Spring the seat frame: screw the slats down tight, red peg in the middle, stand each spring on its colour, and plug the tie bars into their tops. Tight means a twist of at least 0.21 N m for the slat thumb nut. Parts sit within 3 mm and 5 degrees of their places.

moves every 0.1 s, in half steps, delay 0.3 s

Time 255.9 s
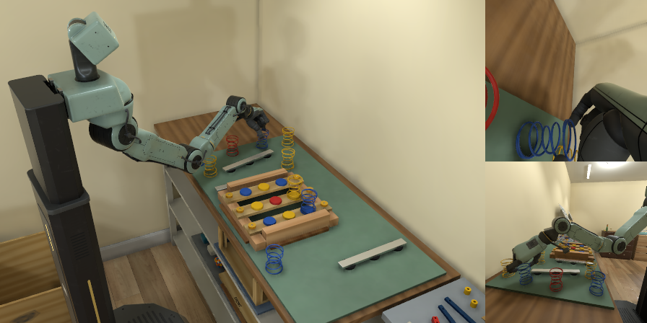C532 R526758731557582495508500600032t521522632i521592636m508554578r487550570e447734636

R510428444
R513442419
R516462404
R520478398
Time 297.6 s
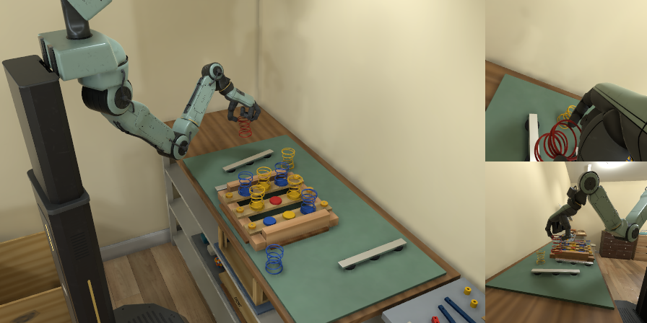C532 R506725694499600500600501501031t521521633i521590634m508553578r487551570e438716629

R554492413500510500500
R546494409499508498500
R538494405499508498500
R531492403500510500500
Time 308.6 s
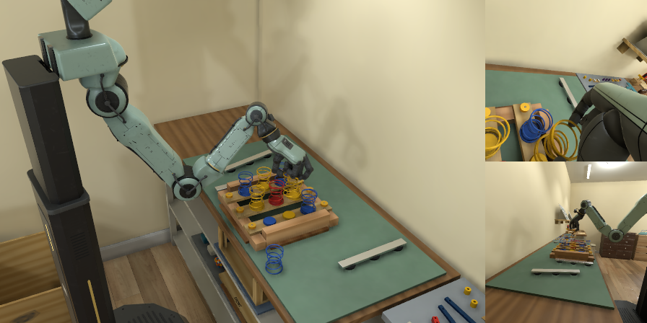C532 R543729586500600500591500459032t521520634i521590632m508554578r487550569e449729581

R500524500
hold
hold
hold
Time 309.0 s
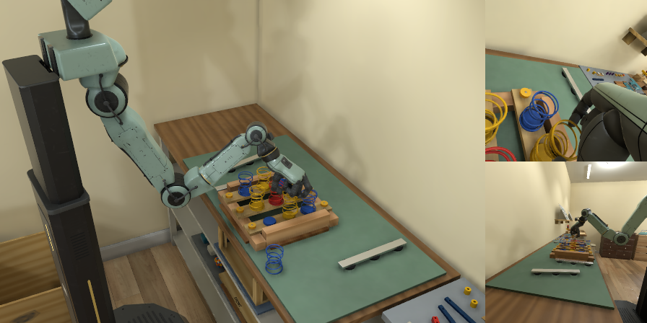C532 R542742584499600500591500459032t521520634i521590632m508554578r487550569e442732579

R499498498503500500500
R499498498507500502500
R498498497508500504500
R499500496508500504500
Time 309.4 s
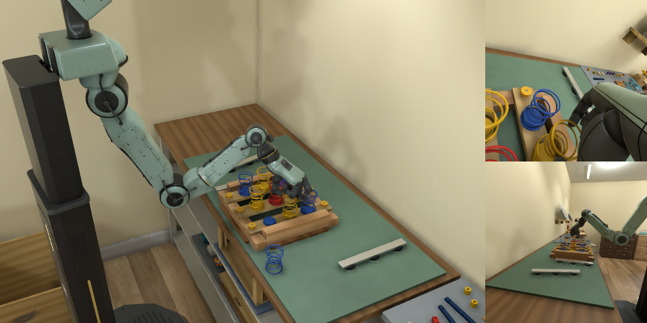C532 R542743584500600500591500459032t521520634i521590632m508554578r487550569e442732579

R499506498
R500512500
R500514500
R500514500
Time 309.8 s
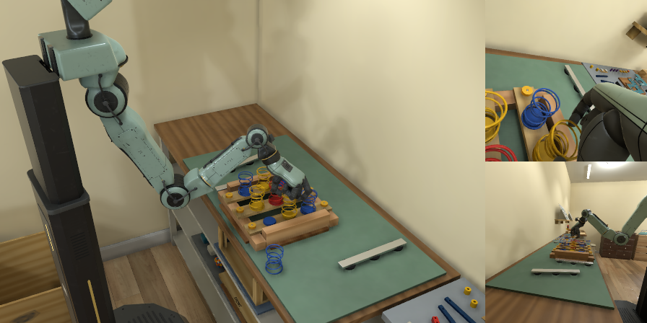C532 R542743584497600506591505459032t521520634i521590632m508554578r487550569e443732578

R500514500
R500512500
hold
hold
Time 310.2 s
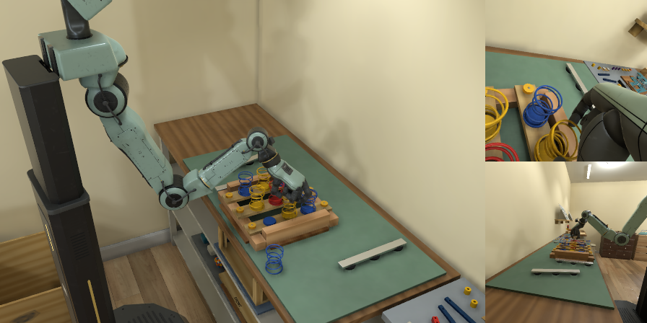C532 R542746584497600506591505459032t521520634i521590632m508554578r487550569e442733578

hold
Rt500502500i500498500
Rt500501500i500499500
Rt500499501i500501501
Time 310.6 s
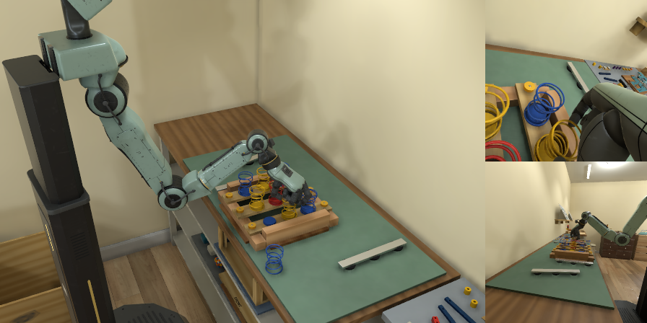C532 R542747584497600506591505459033t521520634i521590632m508554578r487550569e441733578

Rt499499502i500501502
R498488494t498499503i499501503
R495478484502500499500t499498503i499501503
R488482461506498498500t498495508i498503508m500500501r500500501
R479492438509494495500t500494510i499509514m500499506r500499505
R473502417511492494500t501493509i500506511m500499508r500499507
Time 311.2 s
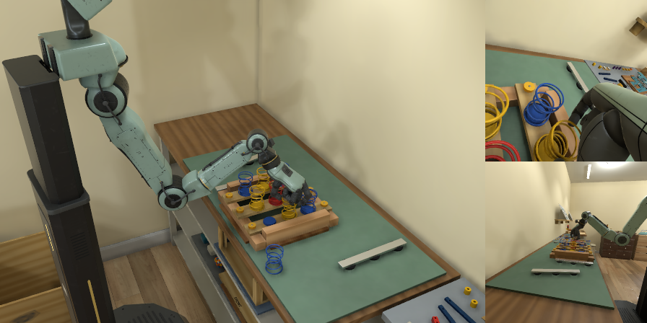C532 R542745583498600506591505459036t519518637i521592635m508554578r487550569e442733577

R472508405511492491500m500499508r500499507
R471512401511492491500t502499502i500503502m500500506r500499506
R470514402512492493500t502499501
R470514402512492493500
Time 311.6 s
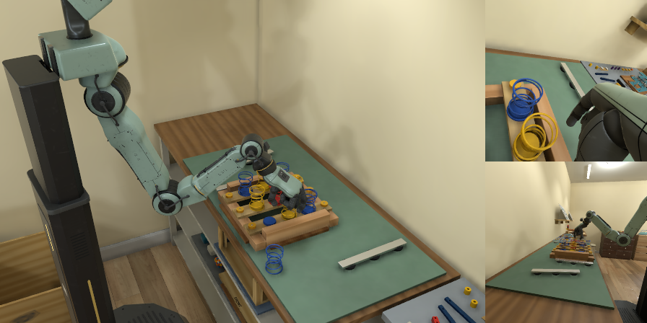C532 R537744568501599513593504463047t519510648i520600649m508553584r487549575e435735570

R471514404512492493500t499498500
R473516410511492494500m500500501
R477516422509494495500
R483520445508496497500
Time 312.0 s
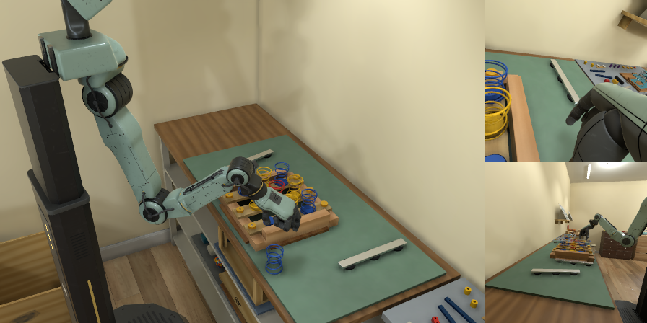C532 R531747547506597523595501470050t521509649i520604650m508553589r487548579e428737562

R491522469
R496514488500498500500
hold
R500500500
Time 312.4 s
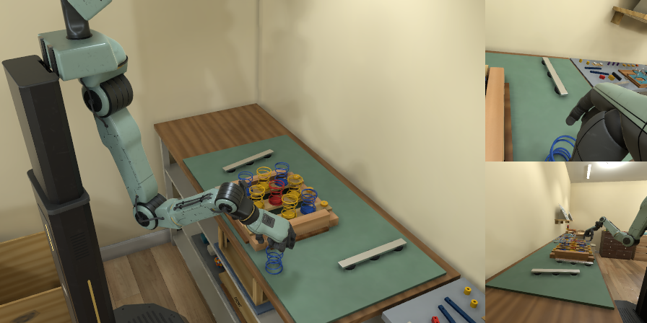C532 R527751532508595530597500474051t520508649i519604650m508553590r487548579e426737558

hold
Rt500501500i500501500
R500502500t500503499i500498499
R502504499t500504497
R500516500t500504495i500497498
R500526500t500504492i500495492
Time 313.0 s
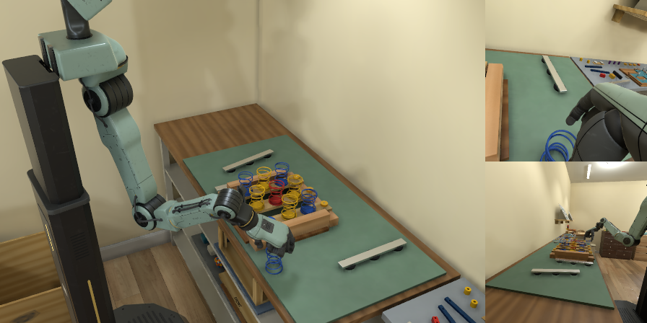C532 R526752531508595530597500475050t520509649i519604650m508553590r487548579e426737557

R500526500i500495492
R500518500t500503495i500496492
R500510500t501505491i501496492
Rt501506490i501496492
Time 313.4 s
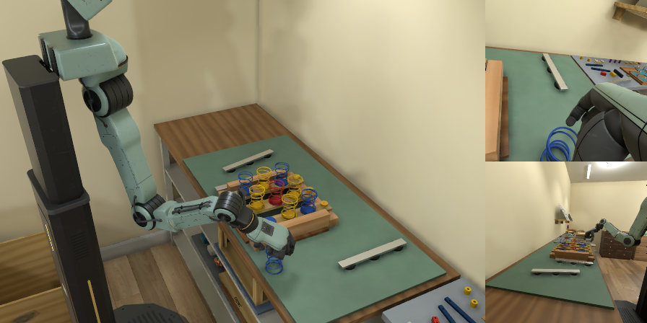C532 R527756531508595530597500475041t520515642i520597645m508553590r487548579e424737558

Rt501505491i501496492
Rt500501499i500500501
Rt500501502i500498502m500500499r500500499
Rt500502503i500496502m500499496r500500496
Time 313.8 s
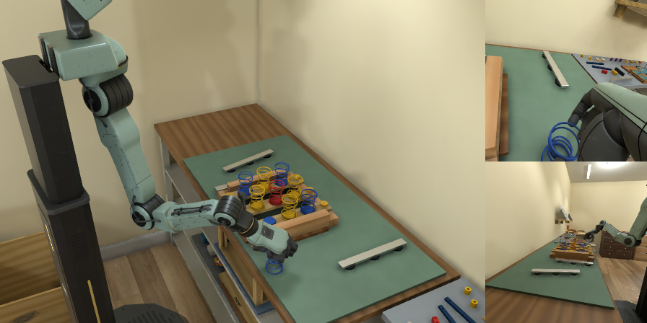C532 R527758531508595530597500475033t521521632i521592634m508553590r487548579e424737559

Rt500503501
Rt500504499i500496498m500500496r500500496
R500498500m500500496r500500497
R500482500m500500496r500500497
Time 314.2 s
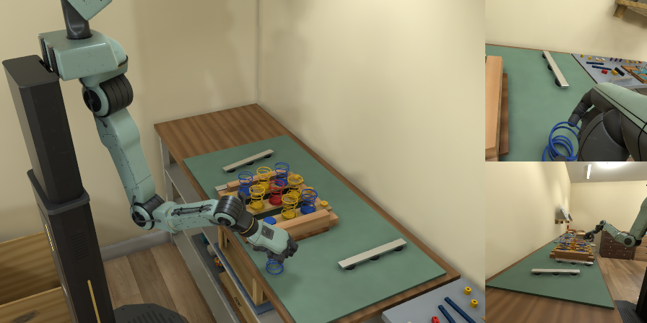C532 R527758531508595530597500475032t521521633i521592636m508552587r487548577e424737559

R500460503m500500496r500501497
R500436510m500500496r500501497
R498422524
R496426551m500501498r500501498
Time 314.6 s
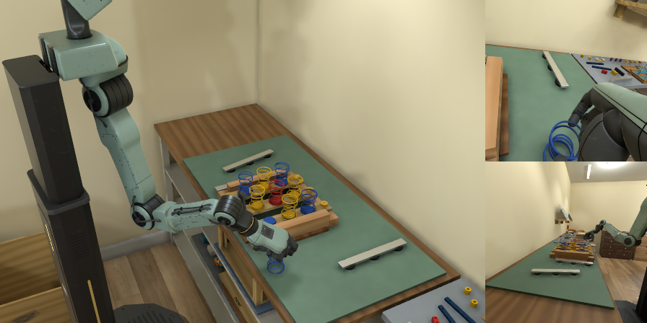C532 R527755531508595530597500475031t521522632i521591635m508552582r487548573e425737558

R497438578
R498460595
R497478604
R495490605
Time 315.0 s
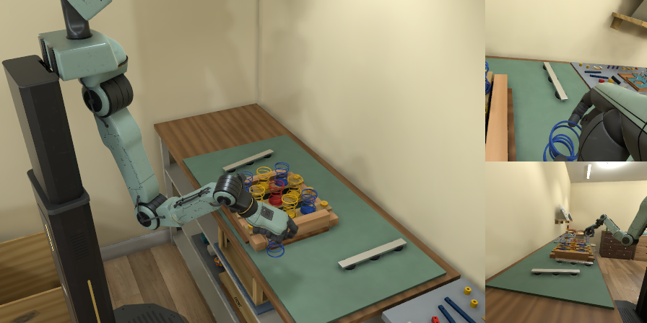C532 R526740539508595529597500475031t521522632i521591635m508553579r487550570e429736559

R494498603503500500500
R495510592
R496522576
R498530547
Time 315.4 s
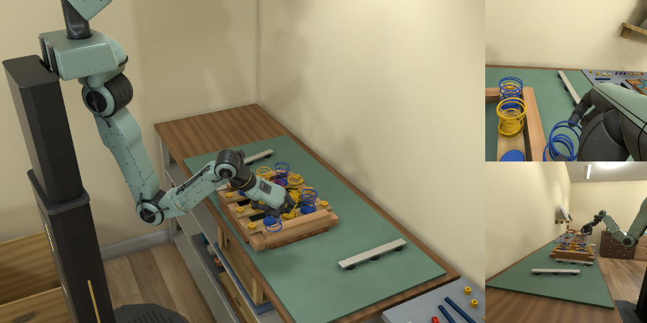C532 R525735562508595529597500475031t521522632i521591634m508553578r487550569e426738566

R498532520
R499520506
R500508500
hold
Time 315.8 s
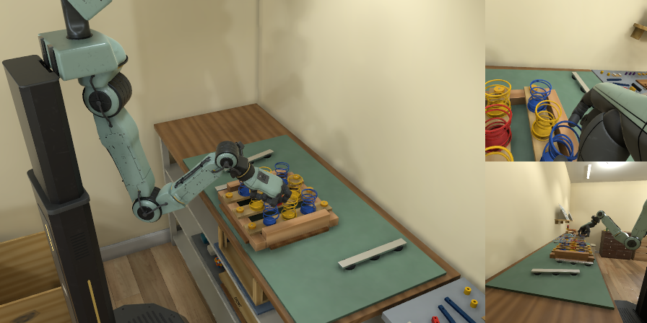C532 R524741576507595530597500475031t521522632i521591634m508553578r487550569e421739570

hold
R500498500500500503500
R502498499501500504500
R502498499501500504500
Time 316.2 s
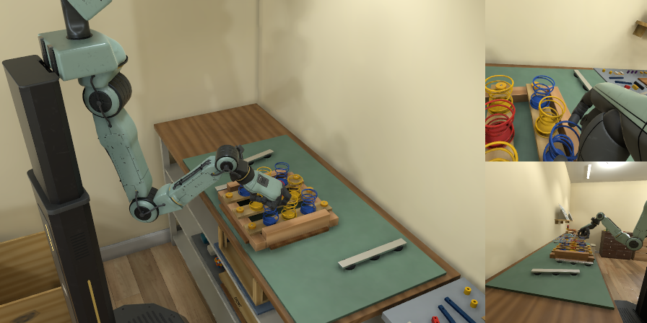C532 R524743576508595530597500475031t521522632i521591634m508553578r487550569e420739570

R500500500499500506500
R500504500
R500510500
R500514500
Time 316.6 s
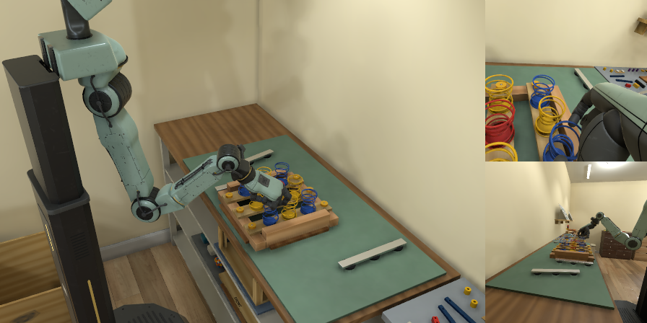C532 R525742576505595530597503475031t521522632i521591634m508553578r487550569e422739570

R500514500
R500512500
R500512500t501503500r500501500
hold
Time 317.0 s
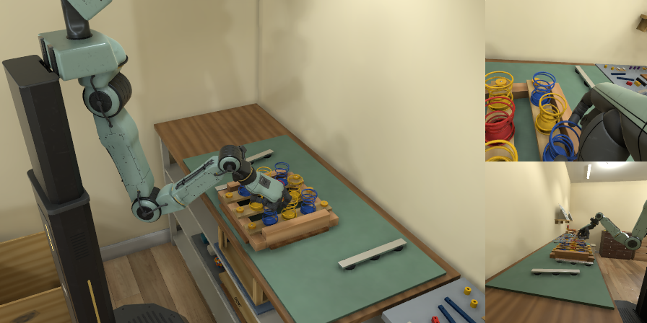C532 R525745576504595530597504475031t521522632i521591634m508553578r487550569e421739570

hold
hold
R500500500t500502500i500498500
Rt499500500i500499500
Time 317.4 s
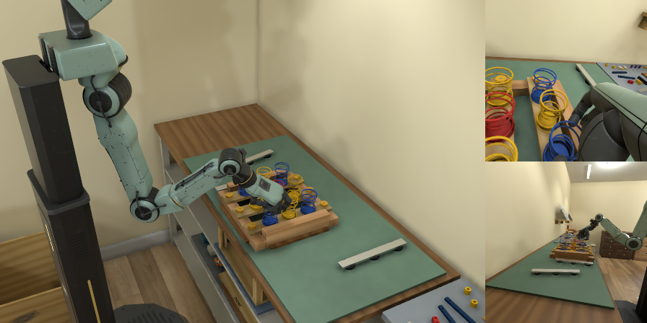C532 R525747576504595530597504475031t521522633i521591634m508553578r487551569e420739570

Rt500499501i500501501
R500496500t499499502i500501502
R500482500i499501503
R503468498t499499503i499501503
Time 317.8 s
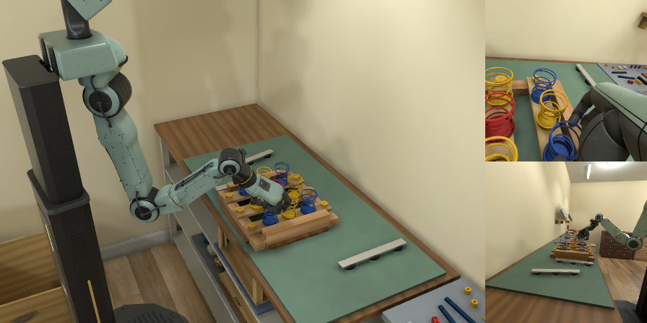C532 R525747576504595530597504475032t521521633i521592635m508553578r487551569e420739570

R517458492t498495509i499503508m500500501
R532456486t499495509m500499505r500498505
R535468483i500504505m500500507r500499506
R532480486t500499501i500502501m500500507r500499507
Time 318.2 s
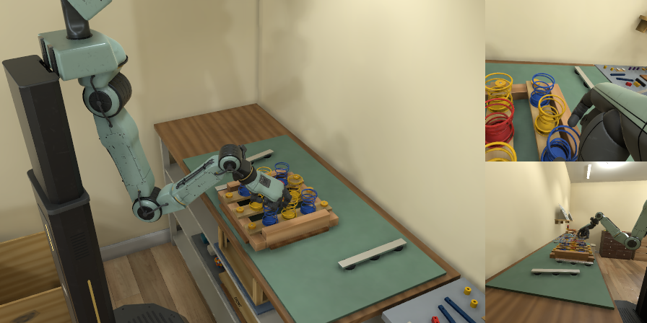C532 R526741575504595530597504475036t520518638i520595640m508553578r487551569e425738569

R517490492m500500506r500499506
hold
R500500500t500499500
Rt500499501m500500501
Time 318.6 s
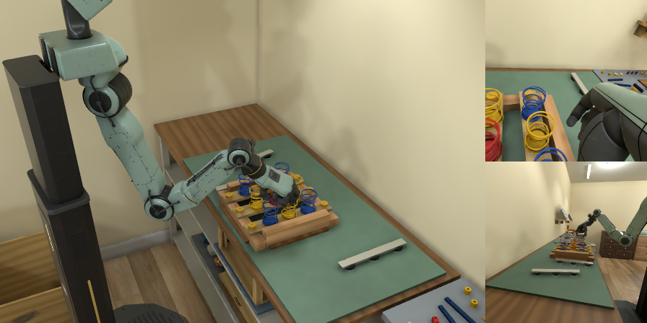C532 R532736572503595530597504475041t519515644i520598645m508553587r487549577e434735568

hold
hold
Rt500499500i500502501m500500501
Rt501493503i501508504m499501514r500499506
Rt502484504i504515505m498511537r499502531
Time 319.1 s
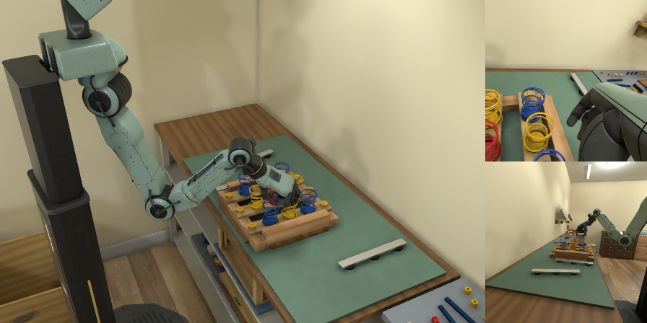C532 R533736572504595530597504475042t519514644i520598645m508552589r487549579e434735568

Rt501481504i505520503m497545554r497534560
Rt500484501i506517500m498569544r495567558
Rt501489499m499560521r497567533
Rt499493499i503504500r500546506
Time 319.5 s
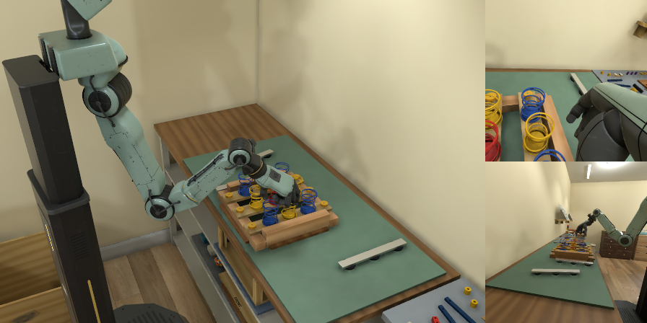C532 R532736572504595530597504475072t521499648i523615650m506565629r486552614e434735568

Rm500511499r501521498
hold
hold
R505486496500502500500t500503501i500494501m500495500r500497499
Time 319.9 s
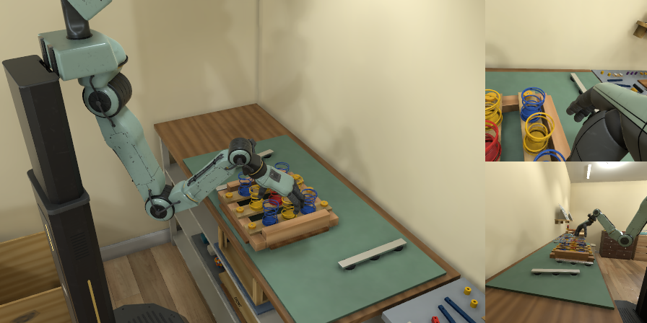C532 R532736572504595530597504475115t520487647i527625649m505624650r483623646e434735568

R512476493498504501500t500507501i500490501m500491500r500493500
R529484488496510501500t500510501i500488500m500489500r500490500
R542498483494516502500t500511500i500489500m500489500r500490500
R548508480494518502500t499510500i500490500m500489500r500489500
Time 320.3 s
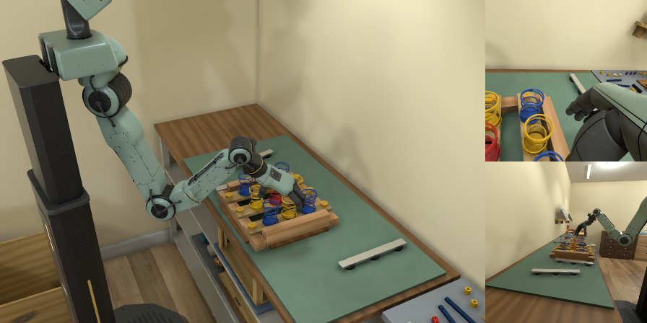C532 R534733572504595529596504473111t520490648i527619650m505621649r483622645e437734567

R548514480493516501500t499510500i500490500m500489500r500489500
R547516479493516501500t500510500i500490500m500489500r500489500
R545518480493518501500t500511500i500489500m500489500r500489500
R545518480493518501500t500511500i500489500m500489500r500490500
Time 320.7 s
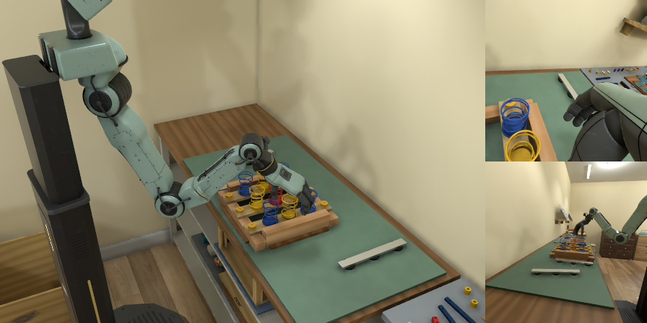C532 R544734567506597525592504461083t519503649i527605650m505607649r483609646e444732568

R548518480493516501500t500510500i500495500m500489500r500489500
R547518479494516502500t500510500i500495500m500495500r500495500
R547518479494518502500t500498500i500499500m500500501r500495500
R545518480493518501500t500501500i500495500m500499500r500497500
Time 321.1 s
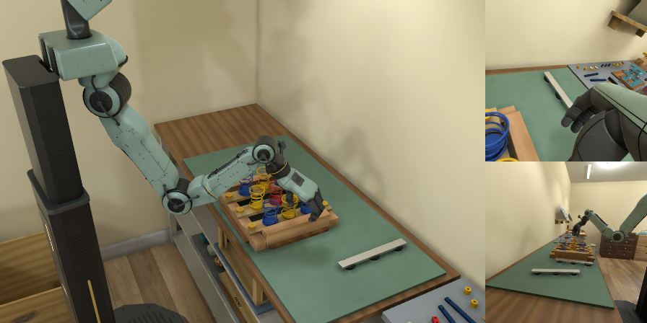C532 R554738562507598519586504450057t519517649i527592650m505593650r484595646e450729568

R547518482493516501500i500499500r500499500
R548520480494516502500t500505500i500498500m500497500r500498500
R547520479494518502500t500502500i500499500m500499500
R547518479494518502500t500506500i500497500m500498500
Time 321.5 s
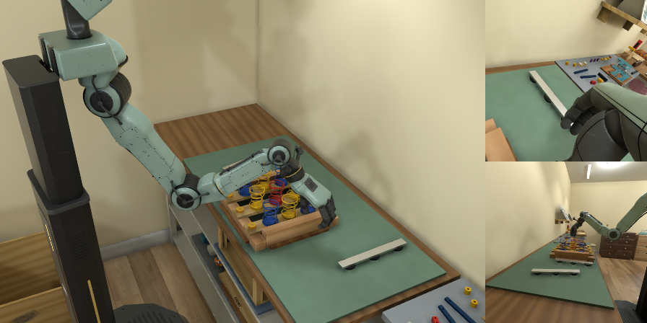C532 R565742557507599514579503439051t519519649i527589650m505590650r484590646e457724569

R547518479494518502500t500502500i500501500m500499500
R548518480494518502500i500501500
R548518480494516502500
R548518480495516504500m500501500
